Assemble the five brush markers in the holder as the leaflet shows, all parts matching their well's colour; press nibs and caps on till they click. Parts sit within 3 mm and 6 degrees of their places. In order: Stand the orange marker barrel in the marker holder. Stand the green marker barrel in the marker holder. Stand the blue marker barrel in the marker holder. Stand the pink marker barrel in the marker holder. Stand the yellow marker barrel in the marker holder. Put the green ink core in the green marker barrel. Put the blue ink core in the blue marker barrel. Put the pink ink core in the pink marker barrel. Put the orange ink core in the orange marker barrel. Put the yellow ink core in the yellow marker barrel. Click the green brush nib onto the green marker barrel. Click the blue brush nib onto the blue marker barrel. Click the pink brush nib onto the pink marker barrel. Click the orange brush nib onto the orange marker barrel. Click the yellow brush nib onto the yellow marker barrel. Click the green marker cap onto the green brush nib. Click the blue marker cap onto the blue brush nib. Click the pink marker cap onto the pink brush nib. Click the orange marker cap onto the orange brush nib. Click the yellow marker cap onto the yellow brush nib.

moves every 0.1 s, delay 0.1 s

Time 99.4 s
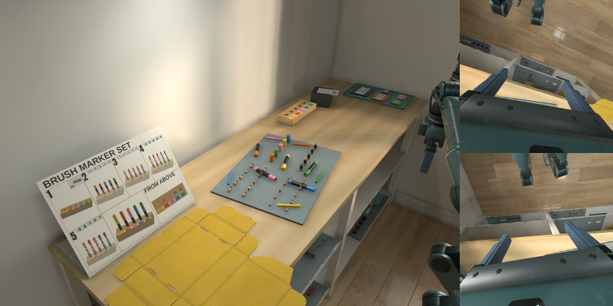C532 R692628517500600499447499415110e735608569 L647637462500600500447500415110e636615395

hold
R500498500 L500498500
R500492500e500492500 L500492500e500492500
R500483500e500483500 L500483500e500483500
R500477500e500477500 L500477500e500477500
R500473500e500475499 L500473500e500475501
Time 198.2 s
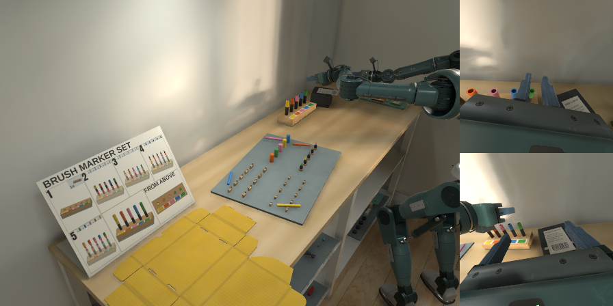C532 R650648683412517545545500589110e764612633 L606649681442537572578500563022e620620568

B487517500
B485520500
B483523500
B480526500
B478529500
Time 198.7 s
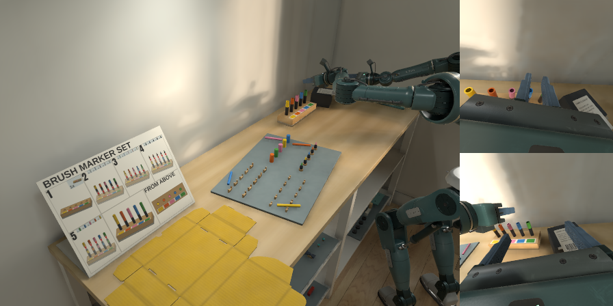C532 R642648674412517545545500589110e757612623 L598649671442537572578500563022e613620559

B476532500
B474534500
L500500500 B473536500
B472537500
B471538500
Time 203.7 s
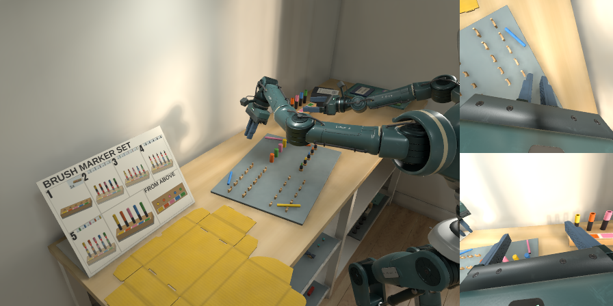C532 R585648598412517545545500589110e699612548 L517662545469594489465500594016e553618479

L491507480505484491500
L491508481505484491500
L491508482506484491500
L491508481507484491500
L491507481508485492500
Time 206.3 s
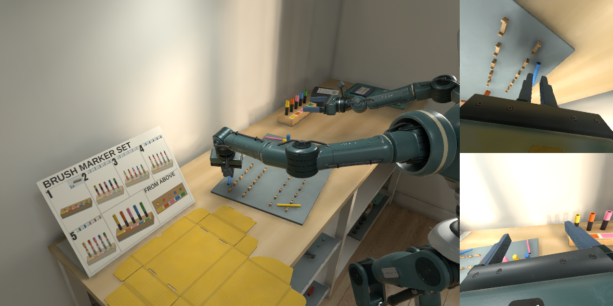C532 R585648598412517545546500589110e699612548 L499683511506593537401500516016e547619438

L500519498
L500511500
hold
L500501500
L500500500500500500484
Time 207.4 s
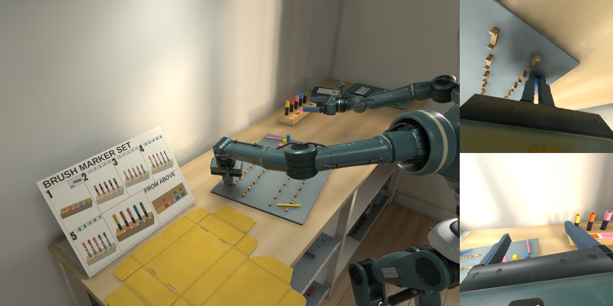C532 R585648598412517545546500589110e699612548 L499692511506593537401500516009e547621440

L499486500
L500481500
L500479500
L500481500
L500489500
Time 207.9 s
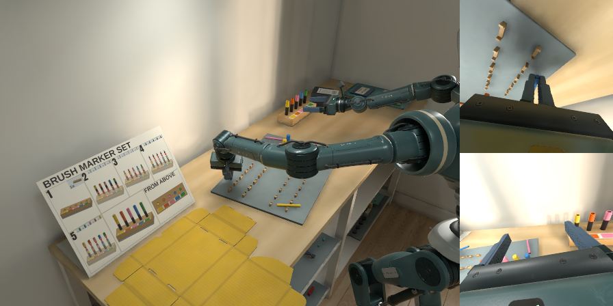C532 R585648598412517545546500589110e699612548 L499686511506593537401500516009e547619438

hold
hold
L500500500
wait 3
L499500499
hold
hold
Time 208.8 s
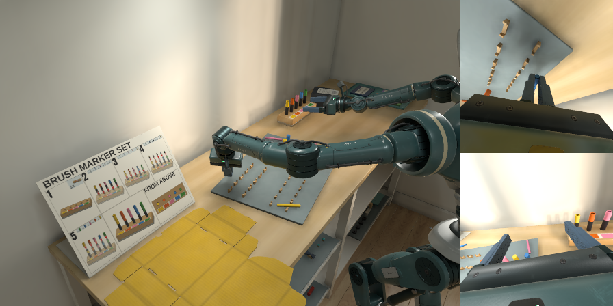C532 R585648598412517545546500589110e699612548 L498682510506593537401500516009e547618437

hold
L502497503499502500500
L504493505497505500500
L506488509494509501500
L508486512491512502500
L509486514490515503500e499502525
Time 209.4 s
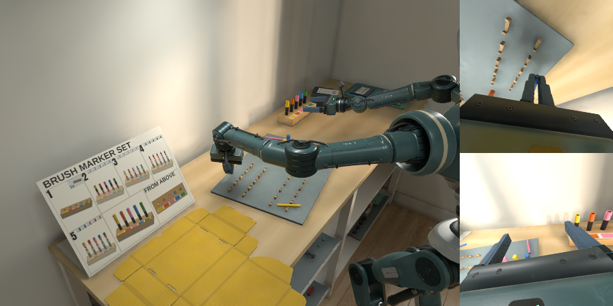C532 R585648598412517545546500589110e699612548 L500679512508594533403501523009e547619440

L509487515490516504500
L509487515490516505500
L510488516489516505500
L509489516490516506500
L508489516491516506500
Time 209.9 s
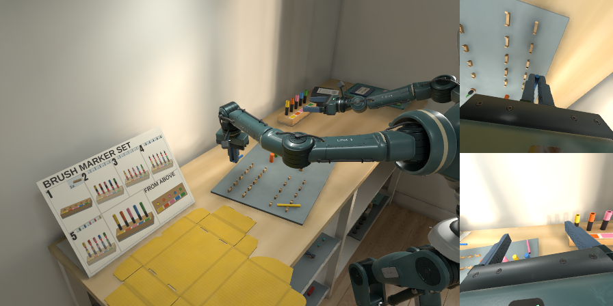C532 R585648598412517545546500589110e699612547 L505672520507599512413500550009e547620454

L508489516491516507500
L508489517491515507500
L508490517492516507500
L507490517493516508500
L506489517493516509500
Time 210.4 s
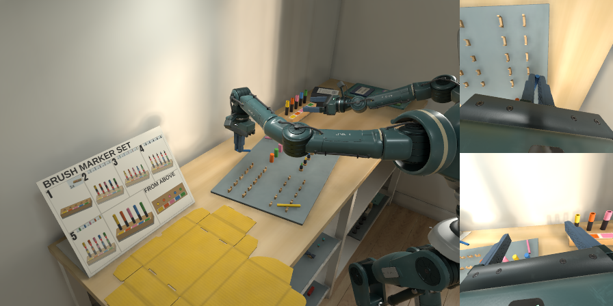C532 R585648598412517545546500589110e699612547 L509666529496600495432501573009e549619467

L507489518493516509500
L507490518494516509500
L507490518495515510500
L507490518496515510500
L507490518496516510500
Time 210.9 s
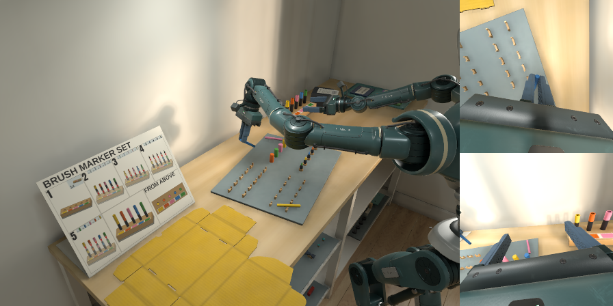C532 R585648598412517545546500589110e699612547 L513660538476596488456500590009e551617475

L506489519496516510500
L506489520497516511500e502493508
L507490520498516511500
L507490519499516511500
L506489520499516510500
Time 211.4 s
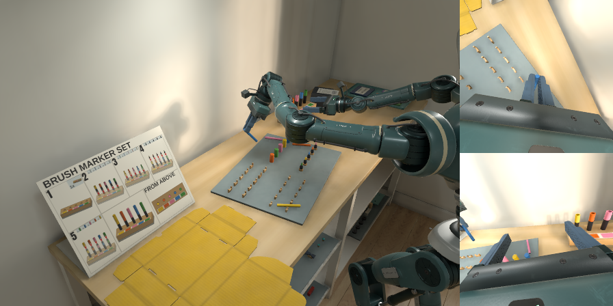C532 R585648598412518545545500589110e699612548 L516655548455589492483500599009e553615479

L507490521499516511500
L507490521500516511500
L508490521501516511500
L507490521502516511500
L508490522503516511500
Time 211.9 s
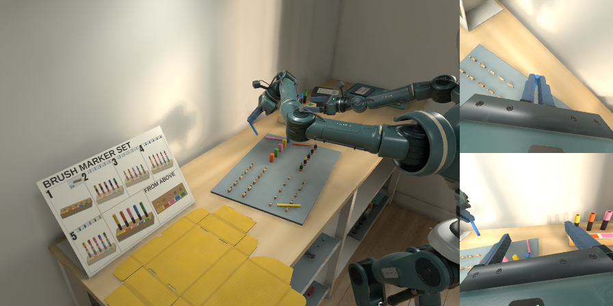C532 R585648598412517545546500589110e699612548 L520649559438578508513500599009e553614480

L508490522503516510500
L508490522503516510500
L509491522504516510500
L509491522505516510500
L509492522506516510500
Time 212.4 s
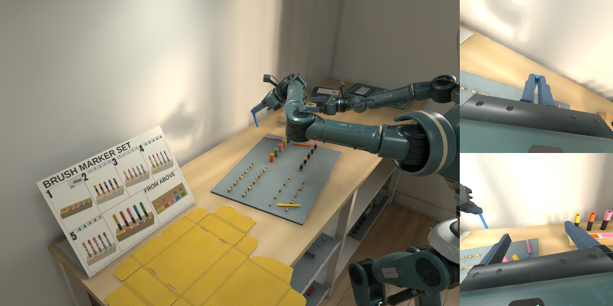C532 R585648598412517545546500589110e699612548 L524644570430565529539500592009e553614479

L509492522506516509500
L510492522506516509500
L511493522507516509500
L511496521508516508500
L510499519507514507500
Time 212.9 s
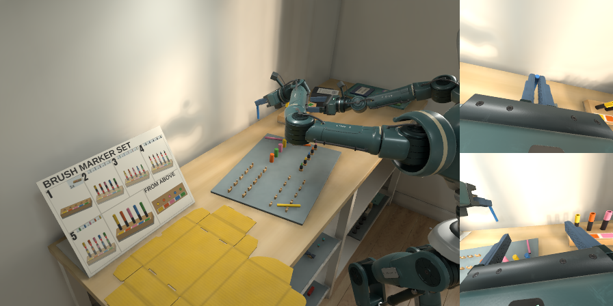C532 R585648598412517545545500589110e699612548 L530640583434547558566500575009e552616477

L507501515505511505500
L505503510503507503500
L503502504502504501500
hold
hold
